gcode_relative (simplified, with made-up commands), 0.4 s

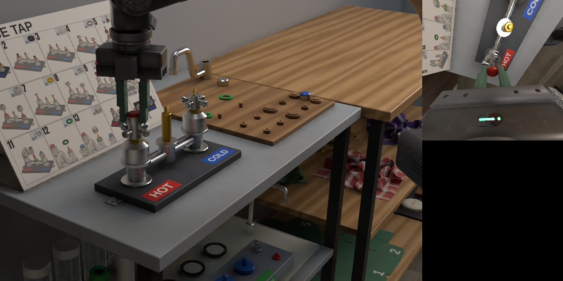R 106 673 146, 0 0 -100, -36 -93 0, 24. Base. Camera -925 768 546, 89 -20 -40, -21 -98 1

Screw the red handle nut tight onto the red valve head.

G91 G1 X0.0 Y0.0 Z0.0 A0.0 B0.0 C-4.4 S0.0
